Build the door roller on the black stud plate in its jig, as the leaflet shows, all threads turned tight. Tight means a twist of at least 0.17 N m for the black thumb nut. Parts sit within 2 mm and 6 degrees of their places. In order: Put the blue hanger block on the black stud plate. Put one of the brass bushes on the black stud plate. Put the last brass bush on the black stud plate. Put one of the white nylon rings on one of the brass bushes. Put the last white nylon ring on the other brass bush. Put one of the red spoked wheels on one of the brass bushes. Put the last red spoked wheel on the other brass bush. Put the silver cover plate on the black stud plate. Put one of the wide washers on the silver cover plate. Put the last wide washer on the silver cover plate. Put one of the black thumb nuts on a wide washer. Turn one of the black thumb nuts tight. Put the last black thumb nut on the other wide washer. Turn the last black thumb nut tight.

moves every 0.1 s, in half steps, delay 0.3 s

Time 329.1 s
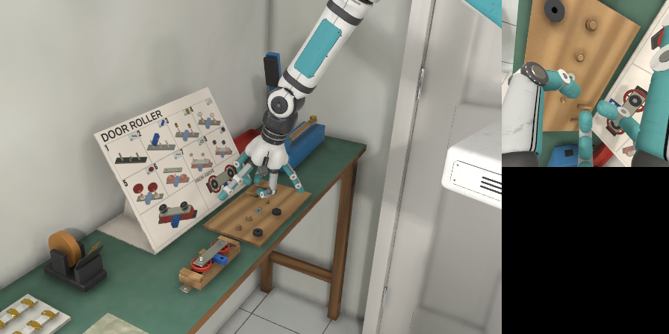C526 R506648521483598508456485588030t500477633i613463629m514518633r487519633l388463629e573507486

R504526505
R504514498500500500500
hold
hold
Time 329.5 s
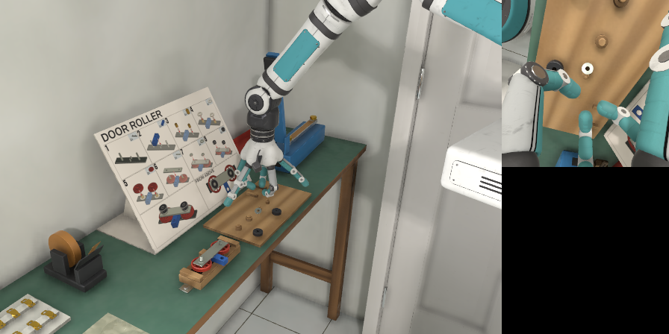C526 R508655525500600500454500589030t500477633i613463629m514518633r487519633l388463629e569518491

hold
R500516500
R500534500
R502540499
R502534499
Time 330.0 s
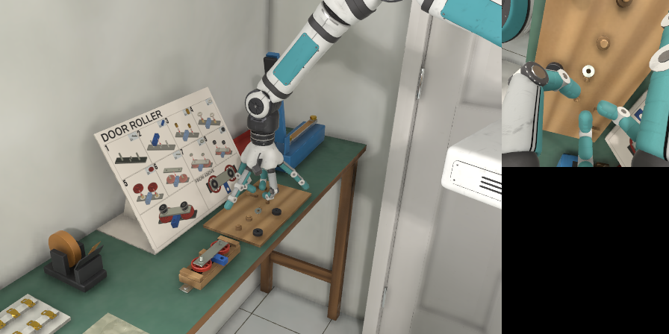C526 R508656525500600500454500589030t500477633i613463629m514518633r487519633l388463629e569519492

R504528498
R502520499
hold
R503500501
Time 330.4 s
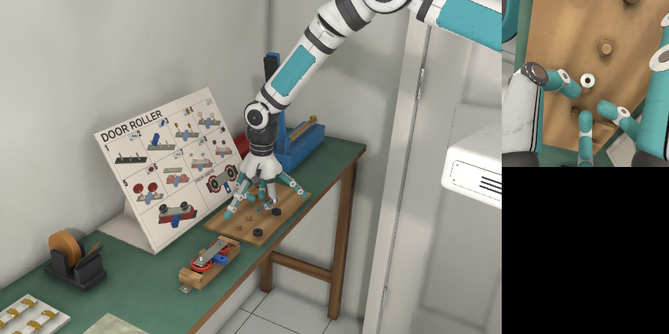C526 R508664525500600500454500589030t500477633i613463629m514518633r487519633l388463629e567524492

hold
hold
R499496498500498500500
R497498497500496500500
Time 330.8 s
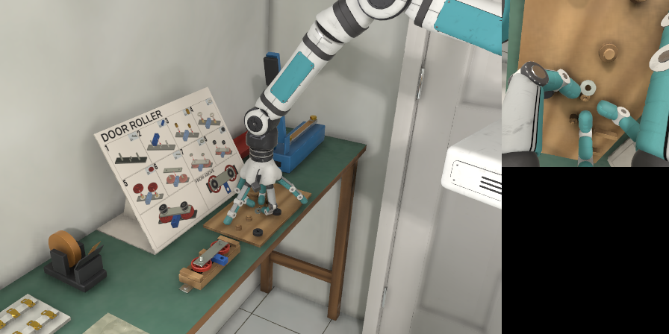C526 R508667525500600500454500589030t500477633i613463629m514518633r487519633l388463629e566526493

R494498496500494500500
R494498496500490500500
R494498496500488500500
R497498497500486500500
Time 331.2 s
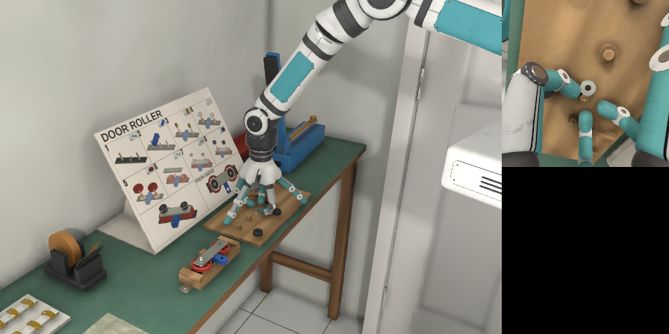C526 R507667525500600500452500588030t500477633i613463629m514518633r487519633l388463629e566527492

R494498496500484500500
R494498496500482500500
R494498496500480500500
R494498496500478500500
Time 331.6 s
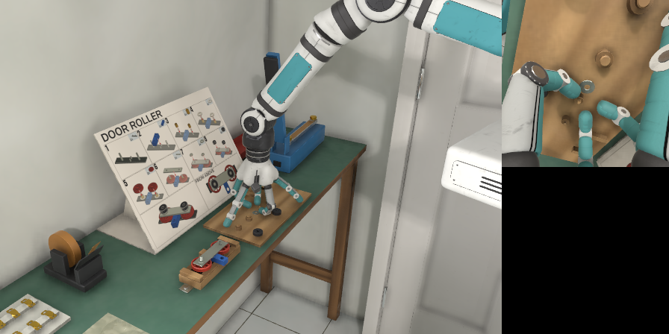C526 R506667524500600500445500584030t500477633i613463629m514518633r487519633l388463629e565527492

R494496496500478500500
R494496496501478502500
R494498496499478503500
R496498495498480501500
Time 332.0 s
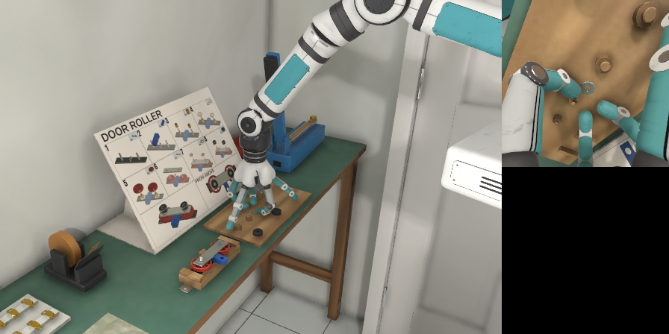C526 R504667523500600500432500573030t500477633i613463629m514518633r487519633l388463629e564529491

R502498490500488500500
R511498484
R510496489
R505496496500500500500
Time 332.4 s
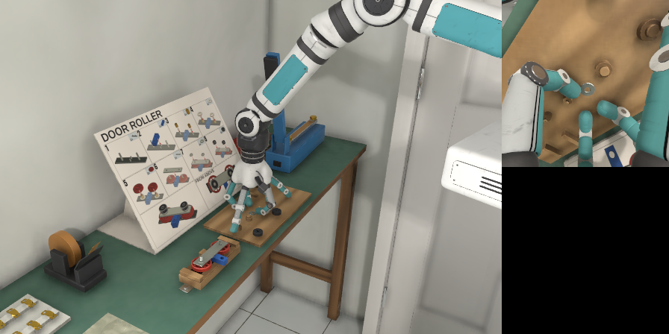C526 R502667523500600500422500563030t500477633i613463629m514518633r487519633l388463629e564529491

hold
hold
R501498497
R499498494
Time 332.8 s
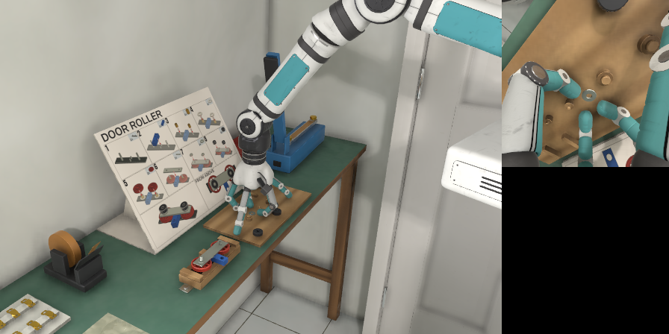C526 R503667520500600500421500561030t500477633i613463629m514518633r487519633l388463629e564528490

R500498491
R500500491
hold
hold
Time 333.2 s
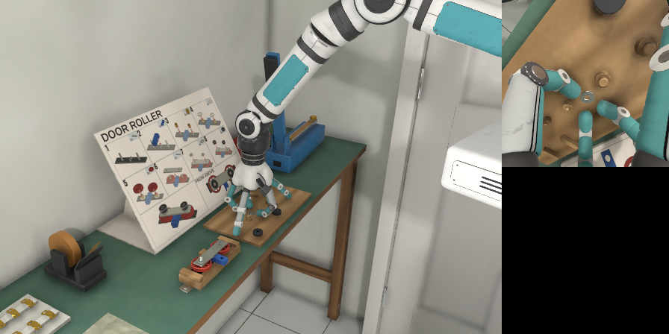C526 R503667520500600500421500561030t500477633i613463629m514518633r487519633l388463629e564528489

R502498499
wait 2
Rt500503500m498497500r502497500
Rt500505500m497496500r503496500
Rm497496500r503496500
Rt500505500m497496500r503496500
Rt500505500m497496500r503496500
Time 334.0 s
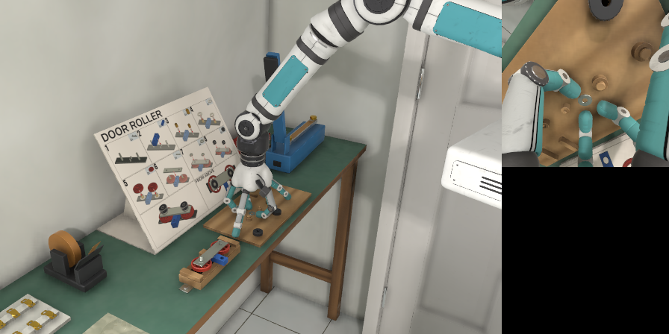C526 R502667519500600500421500561029t500478633i613463629m513518633r487518633l388463629e564528489

Rt500505500m497496500r503496500
Rt500505500m497496500r503496500
Rt500505500m497496500r503496500
Rt500501499m499499499r501499499
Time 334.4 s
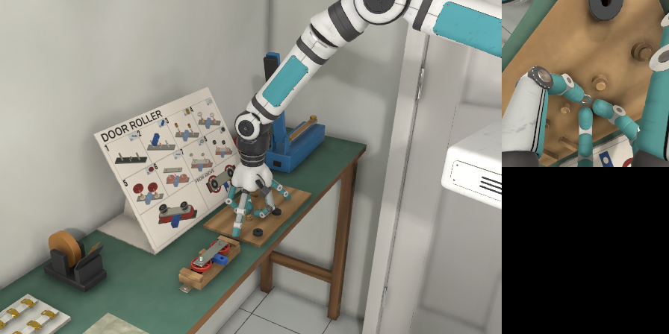C526 R502667519500600500421500561017t500484633i613463629m510513633r490514633l388463629e564528489

Rt500503497i498501502m498497497r502497497l503501503
Rt500504496i495502505m497497496r502497496l506502505
Ri493503506
Rt500504497i493502506l506502505
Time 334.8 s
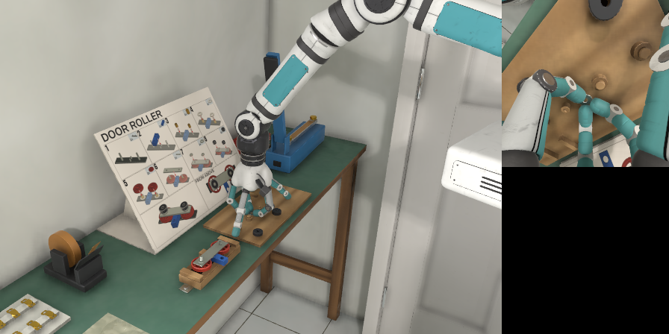C526 R502667519500600500421500561012t500487634i613463629m508511634r492512634l388463629e564528489

Ri494502505m498497497l506502505
Ri494502505l506502505
R503490501i495502504l506502505
R502470499
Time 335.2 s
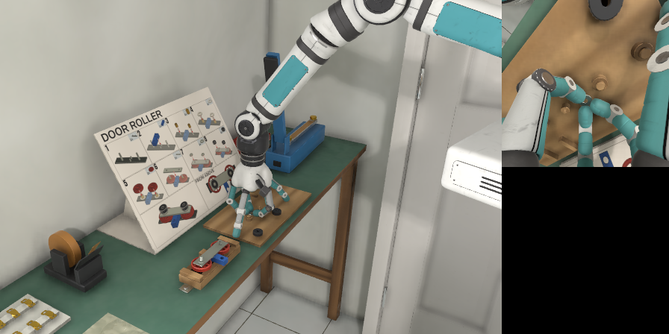C526 R502667519500600500421500561012t500486633i607465634m508511633r492512633l393465634e564528489

R498452490l506502504
R490440474500496500500
R481442447500494500500
R470450419500494500500l503501501
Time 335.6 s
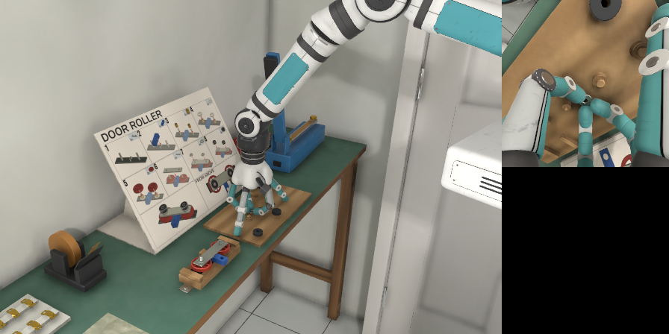C526 R502663518500600500421500561012t500486633i601467639m509511633r492512633l399467639e565523488

R463464403500494500500
R459476398500494500500m497498498l503501502
R461488397500494500500
R461496397498494501500
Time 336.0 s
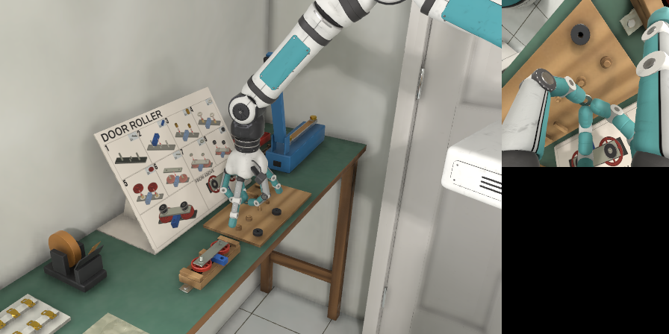C526 R498653508500600500419500558012t500486633i600468640m509511633r492512633l403468641e565517481

R466504408498494501500
R475510428500494500500
R487516456
R494524481498498501500
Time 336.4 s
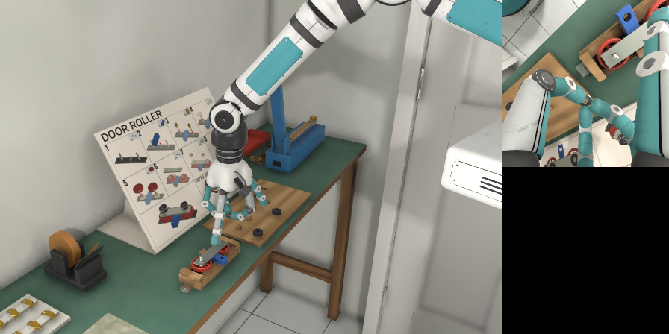C526 R487650483500600500416500554012t500486633i600468640m508511633r492512633l405469643e560518467

R500524496
hold
hold
hold
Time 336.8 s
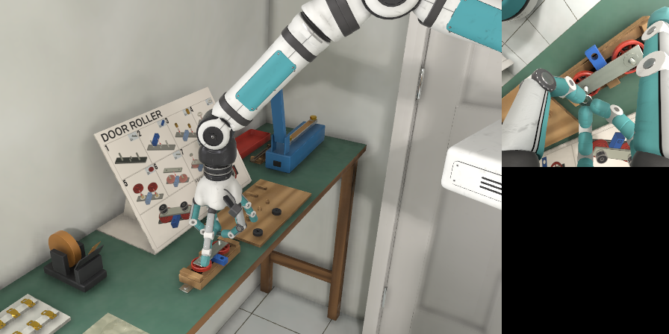C526 R484654474500600500414500552012t500486633i600468640m508511633r492512633l405469643e558522464

hold
R504500500
R504504498
R504506498
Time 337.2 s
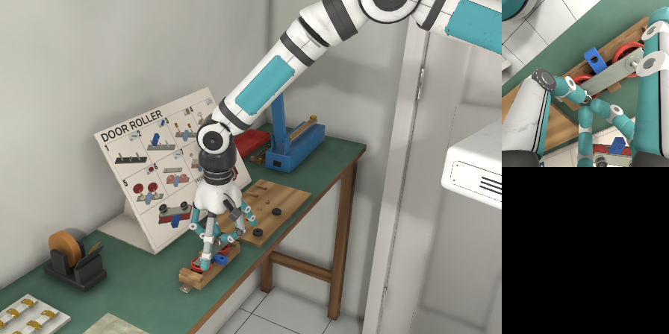C526 R484656474500600500414500552012t500486633i600468640m508511633r492512633l405469643e558523464

R502504499
R503504501
R503504501
hold
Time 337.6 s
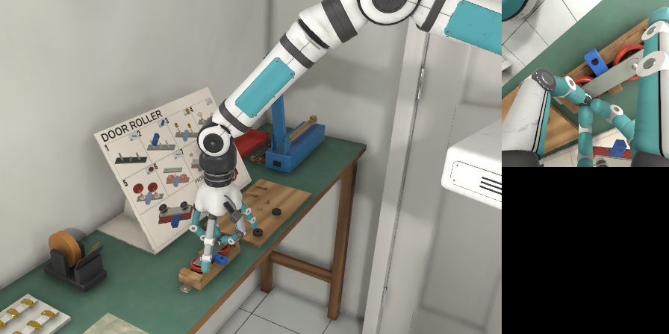C526 R484657474500600500414500552012t500486633i600468640m508511633r492512633l405469643e557523464

R502500499
hold
hold
R503500501t500503497i501499499m499498498r502498498
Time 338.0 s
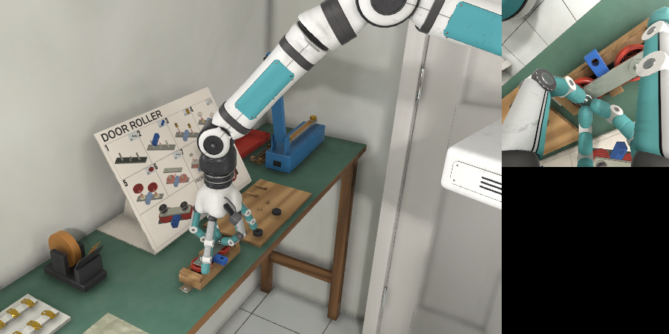C526 R484658474500600500414500552012t500486633i600468640m508511633r492512633l405469643e557524464

R504504500t500501499i501500500m500499499r501499499
Rt500499500m500501500r499500500
R502498499i501500500m500501500r499501500
Rt500498500m501501500
R502492499t500496500i504498497m502503500r498503500l494498496
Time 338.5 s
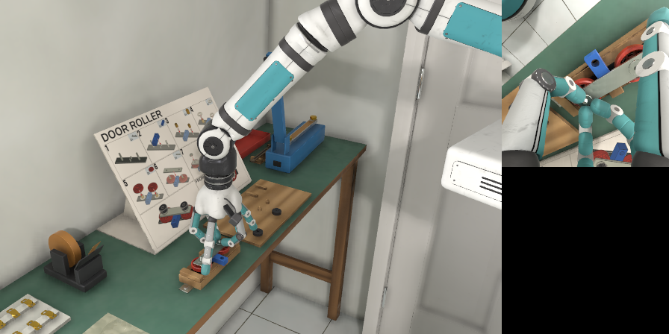C526 R484659474500600500414500552012t500486633i600468640m509511633r492512633l405469643e557525464

R503474501t500495500i506498495m503504500r497504500l488496492
R504454500i508497493r498503500l488496491
R504448500i505498496l489496491
R502456499i505498496l492497493
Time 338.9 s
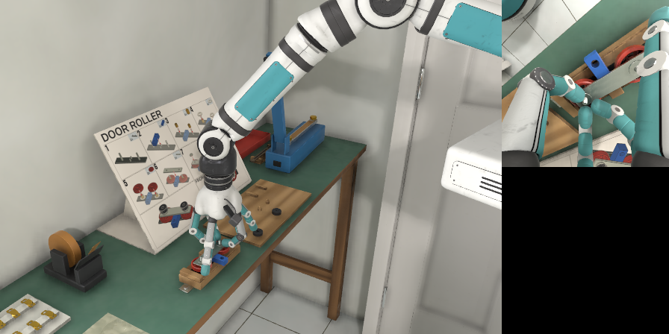C526 R484658474500600500414500552017t500483633i601467639m510513633r490513633l403468641e557523464

R502474499l494498495
Ri504499496l496499497
Ri504499496
hold
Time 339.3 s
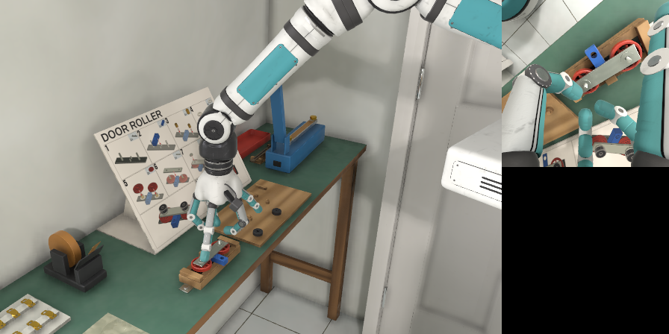C526 R484649474500600500414500552023t500481633i607465635m512516633r489516633l390464631e560517463

hold
Rt500492506i501500499m505507506r495507506l504501503
Rt500474514i493502505m517524516r482524516l512504510
Rt500450516i484505510m532544516r468544516l521507514
Rt500441508i482506510m533546508r467546508l523508514
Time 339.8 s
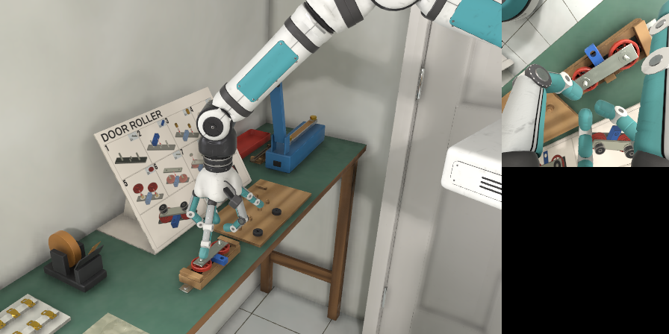C526 R484648474500600500414500552023t500480633i607465634m512516633r489516633l387463629e560517463

Rt500458500i488504505m524533499r476534499
Rt500475496m514520496r486520496
hold
hold
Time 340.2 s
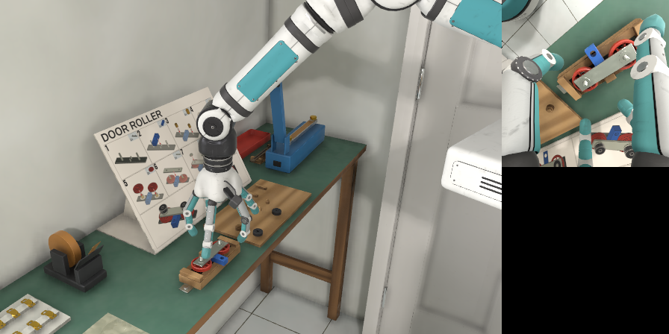C526 R484648474500600500414500552115t500435651i590471646m539553651r461553651l405469642e560517463

hold
R507490506501474508500t500505500i498500500m499499500r501499500l502501500
R511486510505450515500t500509500i495502500m497495500r503496500l506502500
R516486512508446523500t500511500i492503500m495493500r505493500l508502500
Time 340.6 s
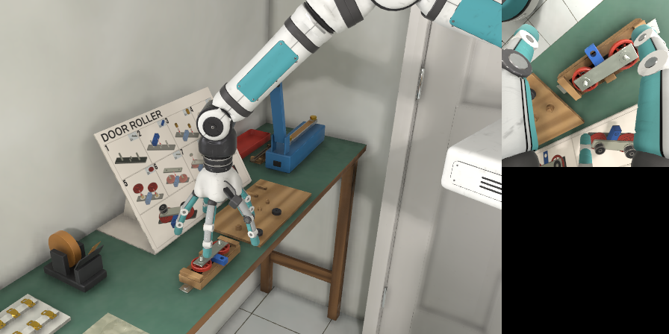C526 R484648474500600500414500552158t500410647i586472646m553573647r447573647l414472647e560517463

R517490514511448524500t500510500i491503500m494492500r506492500l510503500
R519492518513452525500t500508500i490503500m494492500r506492500l510503500
R520494520516454526500t500506500i490503500m494491500r506492500l510503500
R522492521517458528500t500504500i489503500m494492500r506492500l510503500
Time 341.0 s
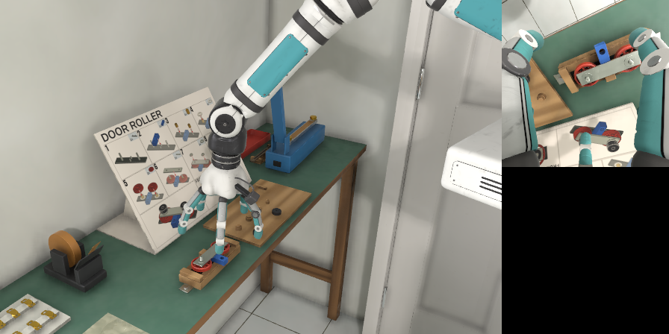C526 R486646476487599502403487521148t500420647i579475647m549567647r451567647l421474647e564509464

R524494524519466529500t500504500i489504500m494492500r506492500l511503500
R525496526517478528500t500505500i489504500m494492500r506492500l511504500
R527496525512490527500t500507500i489504500m494491500r506492500l511504500
R526496530516488526500t500508500i489503500m494491500r506491500l510504500
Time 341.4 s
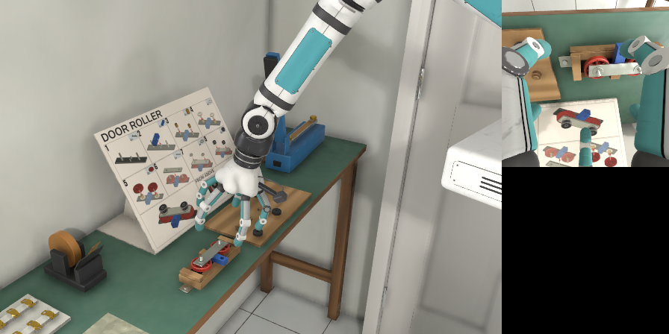C526 R489645481467594507406468485127t500428647i567478647m541557647r459558647l433478647e569502466

R528496533527474521500t500508500i489503500m494491500r506491500l511503500
R526498530535462515500t500508500i489503500m493491500r506491500l511503500
R526498530541456508500t500508500i489504500m493491500r506491500l511504500
R529498531545454502500t500508500i489504500m493490500r507491500l511504500
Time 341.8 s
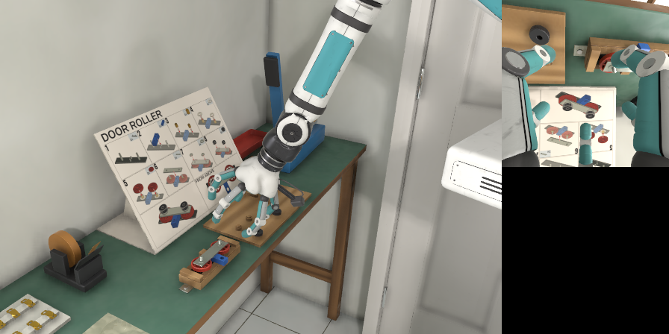C526 R494645487448584513417454469105t500436647i554483647m534547647r466548647l446483647e572500469

R529498531545452498500t500509500i488504500m493490500r507490500l512504500
R527498532545452493500t500510500i488504500m493490500r507490500l512504500
R527498532544452487500t500511500i488504500m493490500r507490500l512504500
R525498532541452479500t500512500i488504500m493490500r507490500l512504500
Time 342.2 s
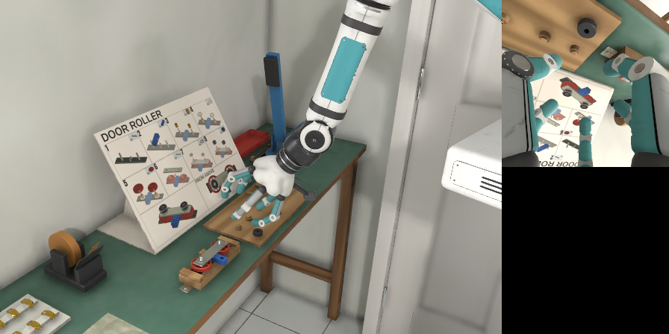C526 R498644493440578518433463435085t500444647i543486647m528538647r472539647l457486647e572500471

R525498531539452474500t500512499i494502499m496495499r507490499l506502499
R524498529533454472500t500511499i495502499m496495499r504494499l506502499
R522498530528454470500t500511500i497501500m497496500r503496500
R522500530522458466500t500506500i499500500m499499499r501499499l501500500
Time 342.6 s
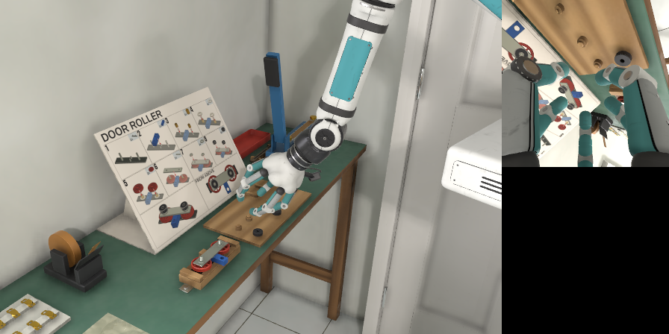C526 R505644501441578521465499406054t500459647i528491647m519525647r481526647l472491647e575499476

R523500531512468464500t500506498i489503496m493490496r508490496l511503496
R524500533502478464500t500501500i499500500m499499500r501499500l500500501
R524502533494486463500t500503501l499500501
R523502531493484464500t500507498i493502497m496494497r504494497l507502497
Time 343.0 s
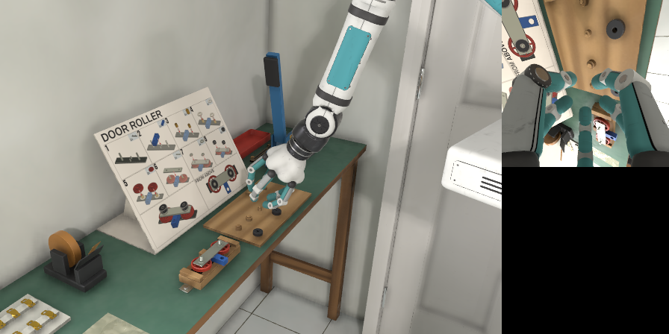C526 R510645507455587519500521402039t500470647i525492646m516522646r485521647l476492646e577497479

R519502529493470466500t500500501i503499501m501502501r498502501l498499501
R516504521495458469500t500501500i502500500m501501500r499501500l499500500
R513504518496452471500i506498502m503504502r496505502l494498502
R512508517495450474500r498503501
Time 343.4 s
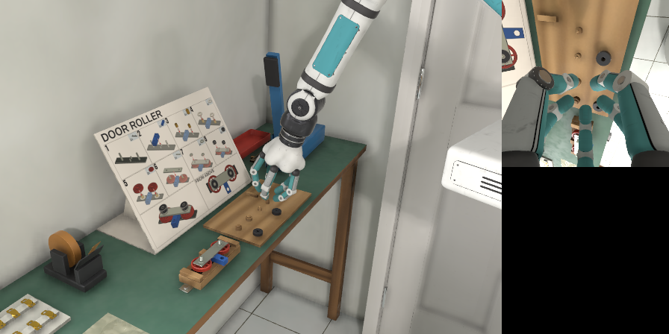C526 R514646513475596512516517403032t500474646i521493646m514519646r487518646l478493646e578499482

R510510513496446480500
R509516509496456486500
R506520504498478495500
R503518501
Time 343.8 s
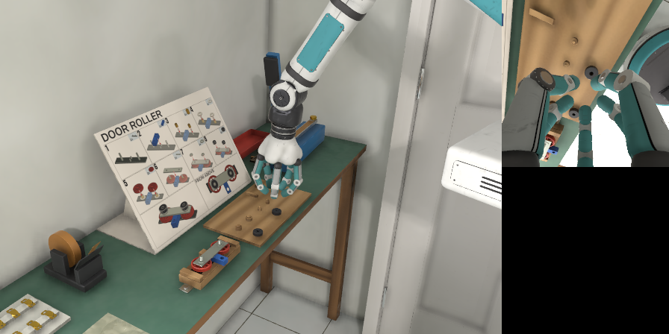C526 R517648517496600502555504417034t500475646i524492646m514520646r485520646l476492646e575505487

R502508499500500500500
hold
hold
hold
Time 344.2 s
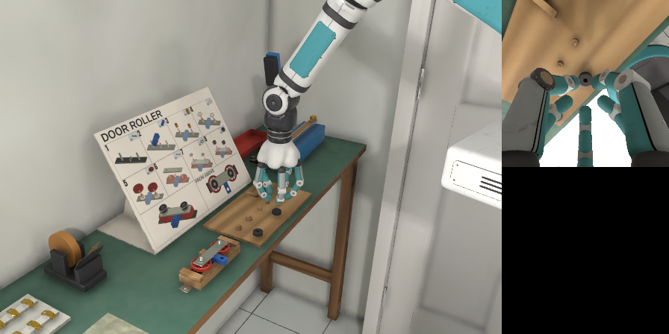C526 R518652518500600500568500426034t500475646i524492646m514520646r485520647l476492647e573508488

R504516500
R504534500
R502540499
R500536500
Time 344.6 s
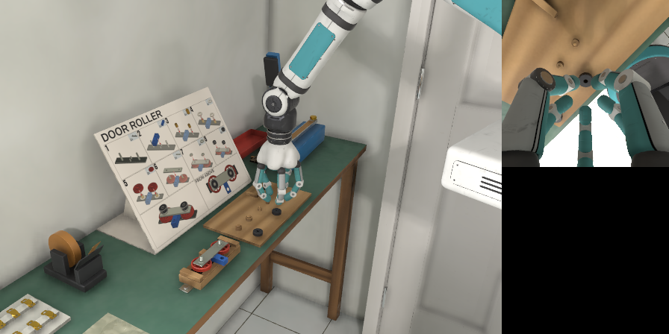C526 R518653518500600500568500426034t500475646i524492646m514520646r485520647l476492647e573509488

R504528498
R504518498
R503508501
hold
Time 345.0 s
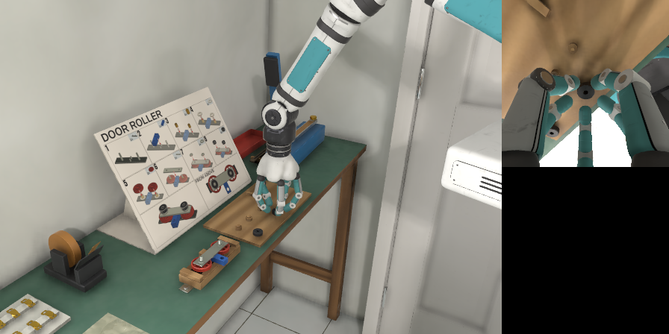C526 R518662518500600500568500426034t500475646i524492646m514520646r485520647l476492647e570515490

hold
R502498499
Rt500501500i499500500m499499500r501499500l502501500
Rt500504500i496501500m497496500r503496500l505502500
hold
Rt500504500i496502500m497496500r503496500l505502500
Rt500504500i496502500m497496500r503496500l505502500
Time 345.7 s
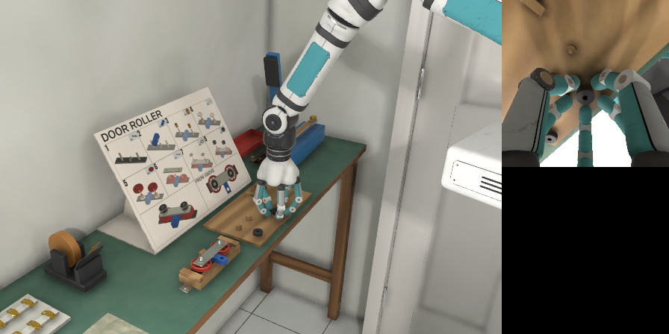C526 R518663518500600500568500426033t500475646i524492646m514520646r485520647l476492647e569516490

Rt500504500i496502500m497496500r503496500l505501500
Rt500504500i496501500m497496500r503496500l505501500
Rt500499500i498500500m500500499r500499499l501500499
Rt500503498i496501498m497495497r503495497l506502497
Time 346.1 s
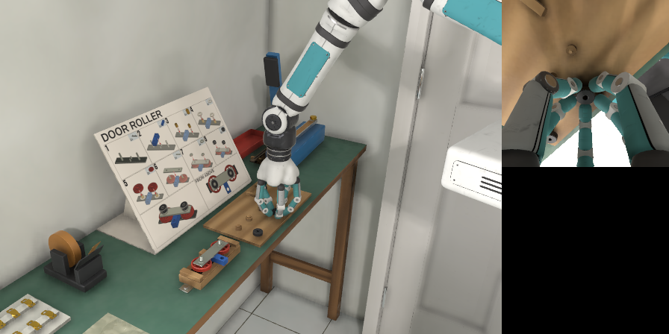C526 R518663518500600500568500426024t500480646i520494646m511516647r488516647l481494647e569516490

Rt500506496i491503495m494491494r506492494l510503494
Rt500508496i490504494m493490494r507491494l512504494
hold
Ri490503495m493492495
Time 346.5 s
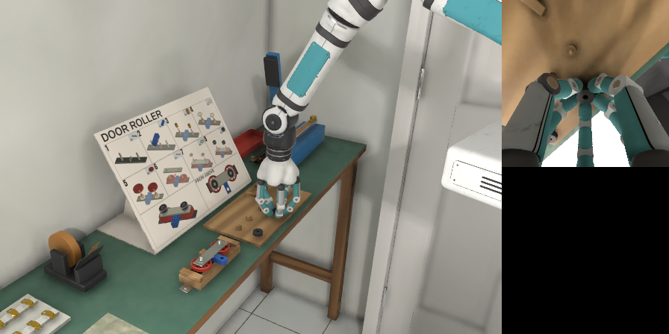C526 R518663518500600500568500426020t500481646i518494647m511514647r490514647l483494647e569516490

hold
hold
R502476499500498500500
R497454493500496500500
R479448468500488500500
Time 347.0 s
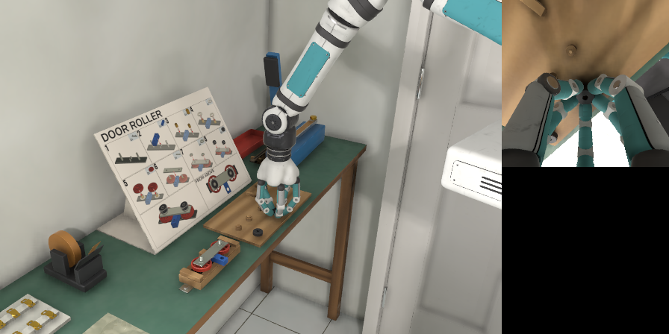C526 R518663518500600500568500426019t500482646i517495646m510514646r490514646l484495647e569516490

R460454439500478500500
R443464416500474500500
R433472405500474500500
R432482401500476500500
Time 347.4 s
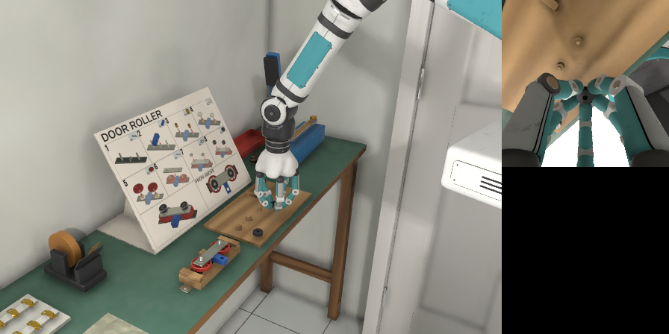C526 R515655513500600500572500431019t500482646i517495646m510514646r490514646l484495647e570510484

R430486402498476501500
R430488402498476501500
R429490400498476501500
R431494399498474501500
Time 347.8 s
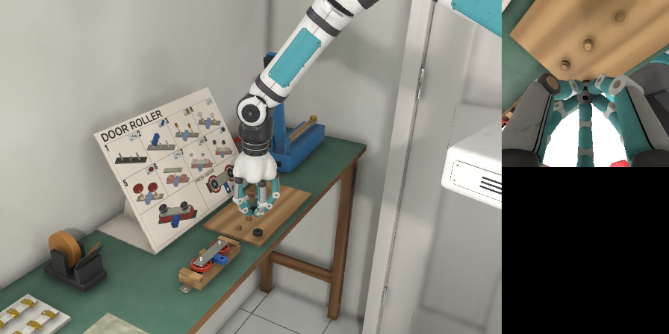C526 R502650495500600501583500444019t500482646i517495646m510514646r490514646l484495647e566510475

R433496403501474502500
R444498418501478502500i490502495r505492496l510505494
R459500437498480501500
R476510465498486501500
